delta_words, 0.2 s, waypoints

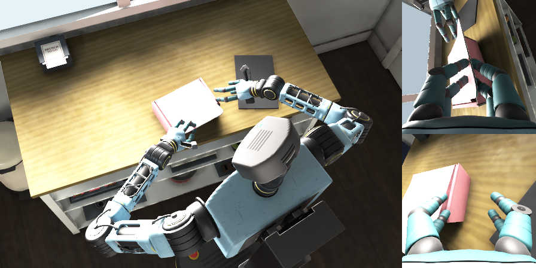R 171 1524 895, -70 65 30, 66 43 61, 75, tips 19 -45 131, 19 45 131, -19 46 131, -19 -46 131. L 32 1494 724, 47 47 74, 11 81 -58, 0, tips 19 7 130, 19 -7 130, -19 -7 131, -19 7 131. Base. Camera 1600, 5 91 42, 100 -5 0

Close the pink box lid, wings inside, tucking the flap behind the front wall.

R left 1 down 1 open 1t500500500i500500500m500500500r500500500 L left 1 up 12 away 3 tipnear 4 cw 1 tipright 2t500485492i500520489m500525485r500475484 B500500500
